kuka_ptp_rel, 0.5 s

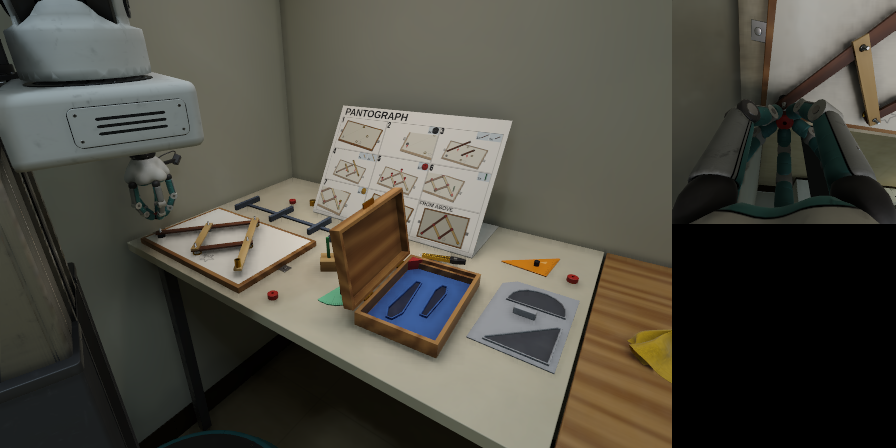R joints -79 54 113 1 13 -167, 141 431 867, 0 0 -100, -41 -91 0, 18, tips 0 -17 147, 17 -5 146, 11 14 147, -10 13 146, -16 -5 146. Torso joints 863. Base. Camera 35 -615 1266, 48 76 -43, 84 -54 -2

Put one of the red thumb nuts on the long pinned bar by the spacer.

PTP_REL {A1 -0.24, A2 2.51, A3 -1.36, A4 0.05, A5 -1.15, A6 0.20}
GRIP(3.0)
SET_thumb({thumb_x 0.0, thumb_y 0.8, thumb_z -1.0})
SET_index({index_x -1.5, index_y 0.8, index_z -0.6})
SET_middle({middle_x -1.6, middle_y -1.1, middle_z -1.2})
SET_little({little_x 1.0, little_y 0.0, little_z -1.0})
